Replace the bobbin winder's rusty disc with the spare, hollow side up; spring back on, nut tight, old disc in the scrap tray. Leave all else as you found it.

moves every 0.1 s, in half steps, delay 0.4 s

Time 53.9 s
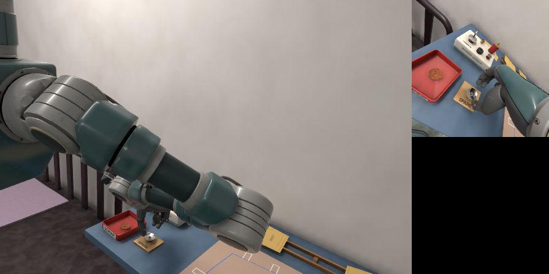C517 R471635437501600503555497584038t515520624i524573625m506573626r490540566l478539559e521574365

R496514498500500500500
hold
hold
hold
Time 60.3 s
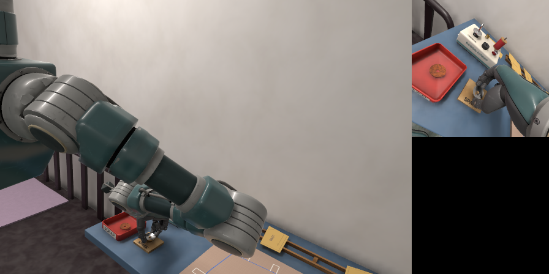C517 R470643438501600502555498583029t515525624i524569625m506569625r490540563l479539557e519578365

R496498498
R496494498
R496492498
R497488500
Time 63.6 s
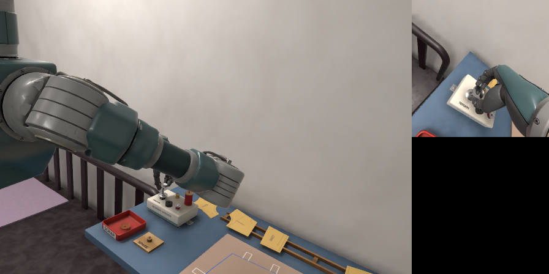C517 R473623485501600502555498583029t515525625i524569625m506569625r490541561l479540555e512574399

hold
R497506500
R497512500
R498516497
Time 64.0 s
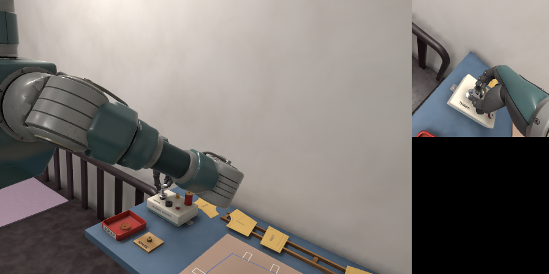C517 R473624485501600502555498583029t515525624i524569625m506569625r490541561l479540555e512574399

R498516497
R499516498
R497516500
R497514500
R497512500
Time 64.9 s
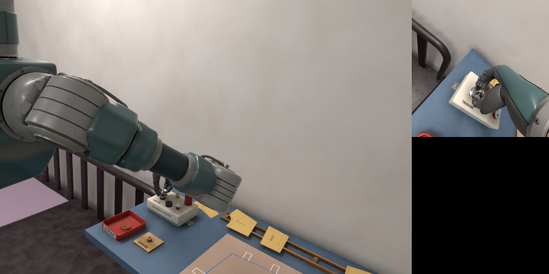C517 R473629485501600502555498583029t515525624i524569625m506569625r490541561l479540555e511576398

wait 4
Rt501502500i500499500m500499500
Rt500499500i500499500m500499500
Ri500501500m500501500
Rt500498500i500502500m500502500
R496500498t500498500i500503500m500503500
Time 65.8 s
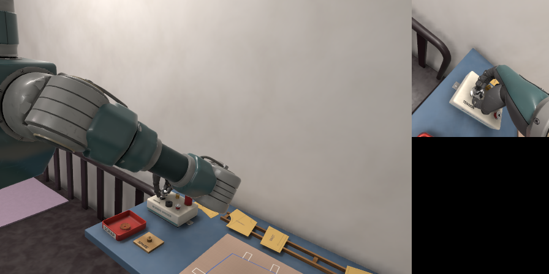C517 R473630485501600502555498583029t515525624i524569625m506569625r490541561l479540555e511577398

Re504494502
Rt500498500i500501500r500500502l500500502
hold
R497490500r499500503
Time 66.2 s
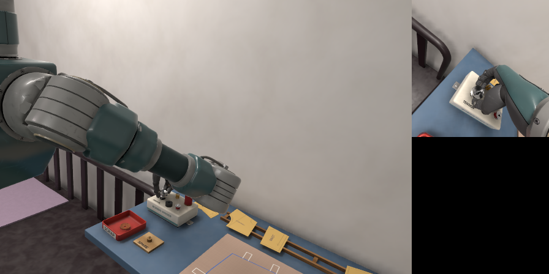C517 R473631485501600502555498583032t515523624i524571625m506570625r490541561l479540555e511577398

R497472500l500500502
R504456502r500500502
R515446504r500500502
R532454507l500499501
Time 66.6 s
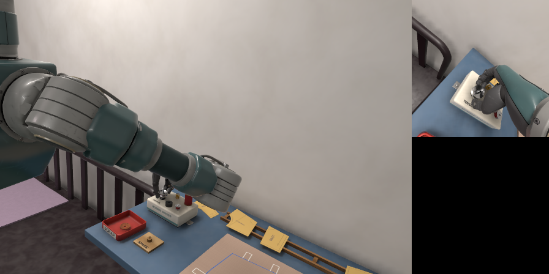C517 R473631485501600502555498583036t515522624i524572625m507572625r491541562l479540556e511576398

R547474511498500501500r500500502
R551494513
R545500512498498501500l501500501
R530498508
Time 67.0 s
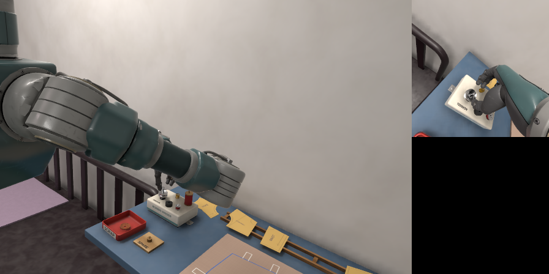C517 R475623485501600502555498583036t515521624i524572625m507572625r490541564l479540558e513573398

R511498502e506490498
hold
hold
hold
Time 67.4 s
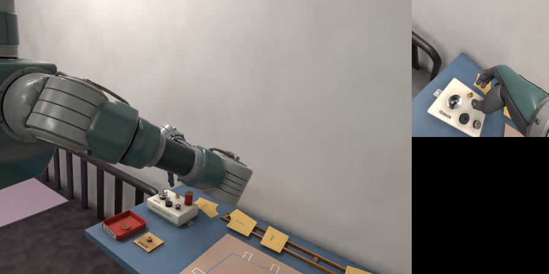C517 R486620488500600500555500584036t515521624i524572625m507572625r490541566l479539559e516570396

R499522498t500505500i500495500m500495500
R499544498
R496552498t500505500i500495500m500495500
R496544501i499499500m500499500
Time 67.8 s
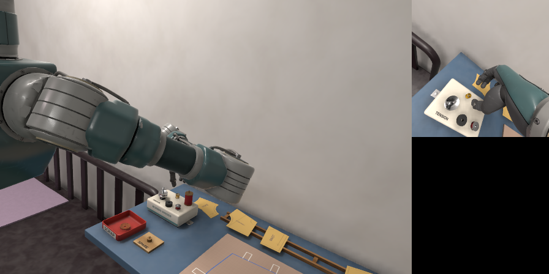C517 R487620488500600501554500584036t515521624i524572625m507572625r490541566l479540559e517569396

R494536499t500504499i499498499m500498499r500500497l500500498
R496526498t500501500i500499500m500499500r500499500l500499500
R498514497t500504499i500497500m500498500r500500498l500500499
Ri500498500r500500497l500500498
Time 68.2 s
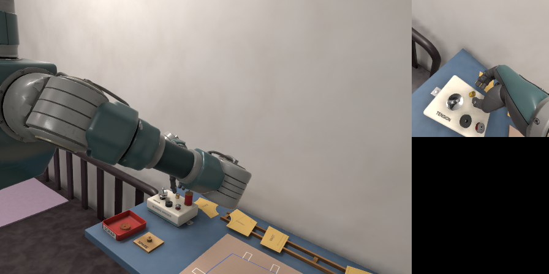C517 R487627488500600500554500584027t515526624i524567625m506567625r490541566l479540559e515572395

R500498500499502498500t500499500i500500501m500500501r500500501l500500501
R497498500i500501500m500501500
Rr500500502l500500502
Rt500501501i500496500m500497500
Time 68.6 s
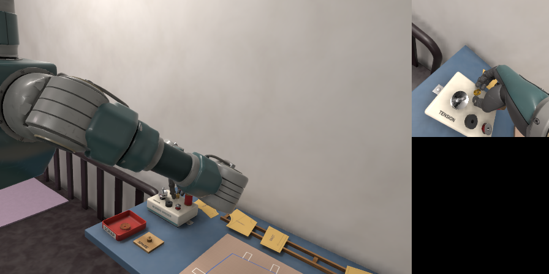C517 R487633488500600501554500584021t515529624i523565625m506566625r490540565l479539558e514574395

Rt500504500i500495500m500495500
Ri500495500
Rt500505500i500494500m500495500
Ri500495500m500495500
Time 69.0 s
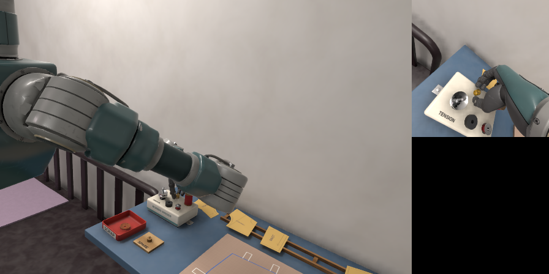C517 R487633488501600500555500583023t515528624i523565625m506566625r490540566l479539559e514574395

Rt500504500i500494500m500495500
Rt499500500i500494500m500495500
Rt500503499i500498499m500499499
Rt500507498i499498498m500498498r500500498l501500499
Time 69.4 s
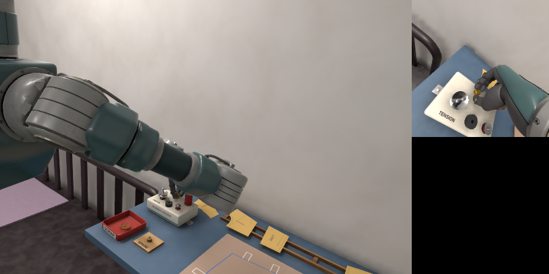C517 R487633488501600500555500583014t515532624i524560626m506561625r490540566l478539559e514574395

Rr500500497l501500497
R497498500t501508498i499497499m500497499
R497484500r500500497
R497466500r500500497l500500498e511480502
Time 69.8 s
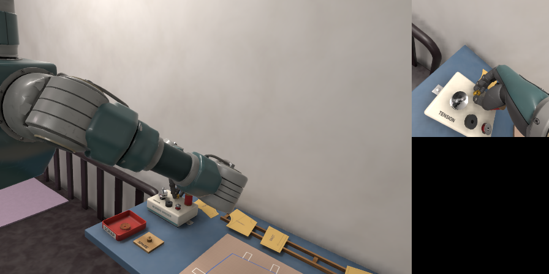C517 R487633488501600500555500583009t515532625i524555626m507557626r490540566l478539559e514574395

R497444500
R493434497
R474438494r500501498l500501499
R453454489
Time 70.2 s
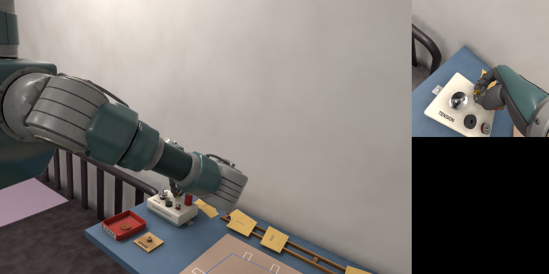C517 R487631488501600500555500583008t515534624i524556626m507558625r490540562l479539556e514574395

R442476487
R446494486
R460510489500500500500
R474516494
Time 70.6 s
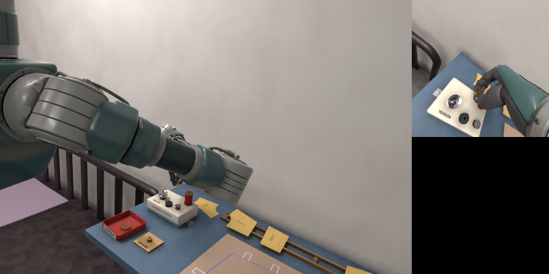C517 R484619487501600500555499583008t515534624i524556626m507557625r490541560l479540555e516569396

R488512496
hold
hold
hold
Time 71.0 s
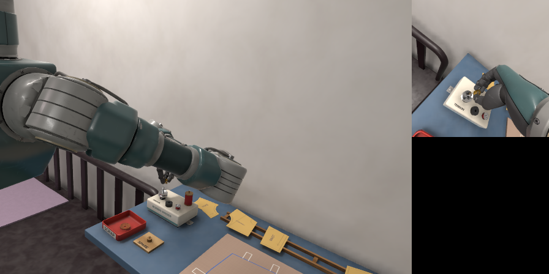C517 R474618485501600500555499584008t515534624i524556626m507557625r490541559l479540554e514571399

R497502500
R497506500
R494508499
R496506498
R496504498
hold
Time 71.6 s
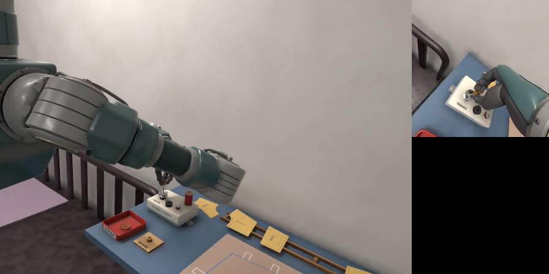C517 R474620485501600500555500583008t515534624i524556626m507557625r490541559l479540554e513572400

R497502500
R497504500t502507499r499501500l500500499
R497504500
R497504500
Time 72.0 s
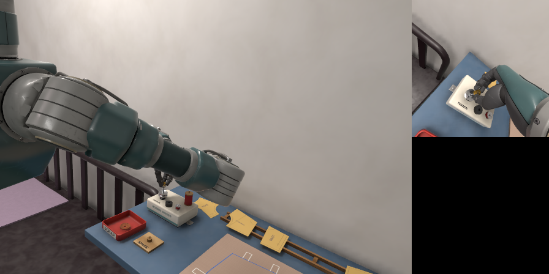C517 R474621485501600500555500583008t515534624i524556626m507557625r490541559l479540554e513573399

R497504500
R496504498
hold
hold
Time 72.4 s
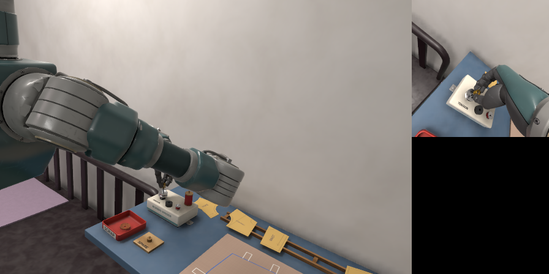C517 R474622485501600500555500583008t516534625i524556626m507557625r490542559l478540553e512573399

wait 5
R497508500e503496500
R497518500
R499522498
R499520498
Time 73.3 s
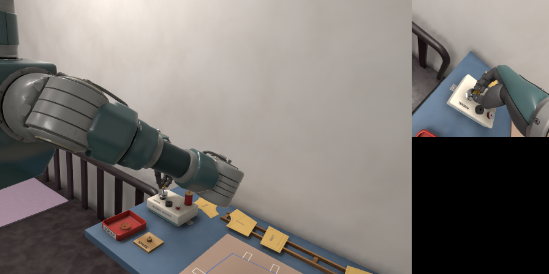C517 R474623485501600500555500583008t516534625i524556626m507557625r490542559l478540553e512574399

R497510500
hold
hold
hold
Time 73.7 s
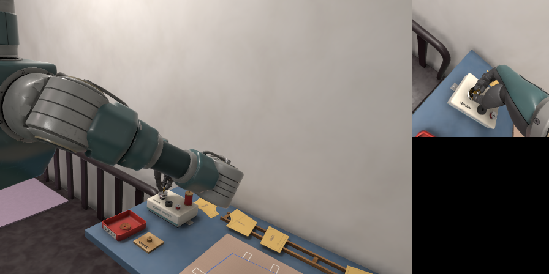C517 R474626485501600500555500583008t516534625i524556626m507557625r490542559l478540553e512574399

Rt500503499i500498499m500498499
Rt500501500i500499500m500499500
Rt500499500i500501500m500501500
Rt500499500i500502500m500502500
Rt500498500i500503500m500503500
Rt500497500i500503500m500503500
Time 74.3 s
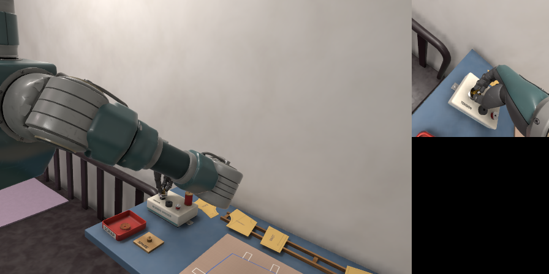C517 R474627485500600500555500583008t516534625i524556626m507557625r490542559l478540553e512575399

Rt500493500i500509500m500507500r500500502l500500502
Rt500495500i500507500r500498503
Rr500498504
Rt500500499r500499504l500500502
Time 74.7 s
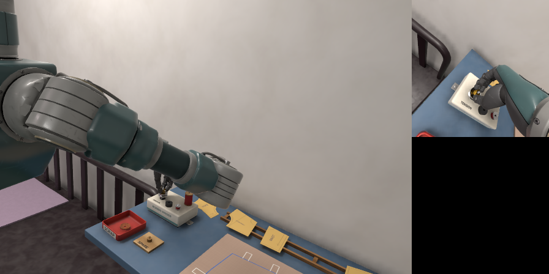C517 R474627485500600500555500583012t516532625i524558626m507559626r490542559l478540553e512575399

Rr500500502
Rr500500502
R496488498r500500502l501500502
R498468497
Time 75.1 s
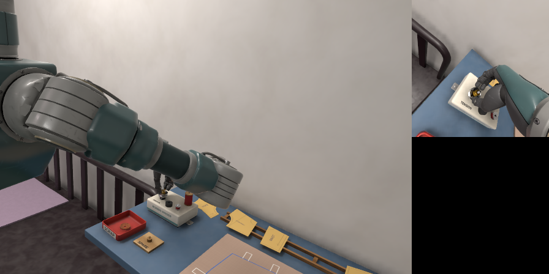C517 R474627485501600500555500583025t515527625i524566626m507566626r490540562l478540555e512575399

R507458485
R521466461l500499501
R528480446
R528492446
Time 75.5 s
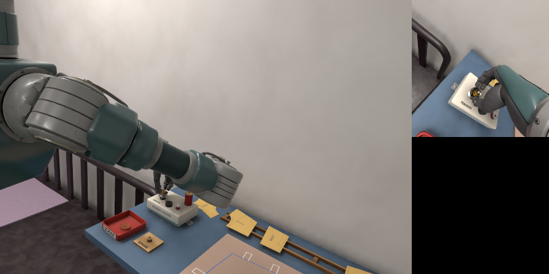C517 R474626485501600500555500583024t516527624i524566626m507566626r490540565l478540557e512574399

R519498465l501500501
R507500485
hold
hold
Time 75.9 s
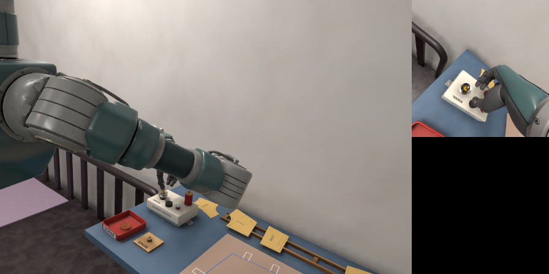C517 R477620480501600500555499583024t516527624i524566626m507566626r490540566l478540559e517571393

hold
R499522498t499498500i500503500m499503500e502500496
R500544497t499496500i500504500m499504500
R499554498
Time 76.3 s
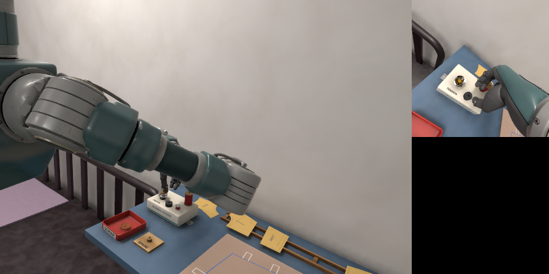C517 R480620474501600500555499584024t516527624i524566626m507566626r490540566l479539560e519570388

R497550500t500498500
R497540500
R498528497
R496512498
